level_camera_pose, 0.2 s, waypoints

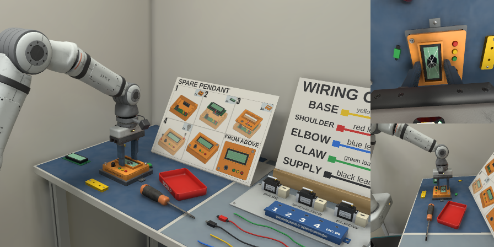R -175 520 1141, 0 100 0, -63 0 -78, 45. Camera 566, 1 32 95, 100 -2 0
R456630535500600500437500422045

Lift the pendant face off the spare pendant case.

R456630535500600500437501422034
